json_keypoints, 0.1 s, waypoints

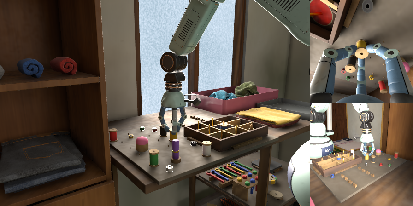R 471 -25 58, 2 0 -100, 36 93 1, 24, tips 0 -19 146, 18 10 147, -17 10 147. Base. Camera 1 731 366, 57 -79 -23, -81 -59 -2
{"arm": {"points": [468.8, -24.6, 178.2, 462.9, -44.9, 58.1, 478.5, -4.3, 58.3], "thumb": [0.0, -19.0, 146.4], "index": [17.8, 10.1, 146.6], "middle": [-17.3, 9.8, 146.7]}, "base": [0.0, 0.0, 0.000]}

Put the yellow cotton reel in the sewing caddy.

{"arm": {"points": [461.7, -30.8, 198.5, 457.5, -43.8, 78.4, 467.7, -17.1, 78.6], "thumb": [0.0, -8.6, 141.8], "index": [4.1, 2.4, 138.9], "middle": [-3.7, 2.1, 139.1]}, "base": [0.0, -0.1, 0.000]}
